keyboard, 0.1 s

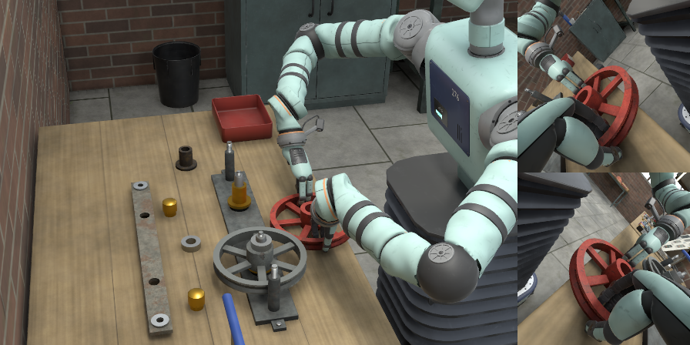R 99 955 1409, 0 100 0, 21 0 -98, 19, tips 13 22 104, 18 53 105, 3 54 105. L 134 954 1244, 0 100 0, 22 0 -98, 17, tips 13 -24 105, 18 -53 106, 3 -54 105. Base. Camera 970, 0 53 85, 100 0 0

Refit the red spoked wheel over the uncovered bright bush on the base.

R> x7 thumb 0 1 0 index 0 -1 0 middle 0 -2 0 L> x10 thumb 0 -2 0 index 0 -1 0 middle 0 2 0
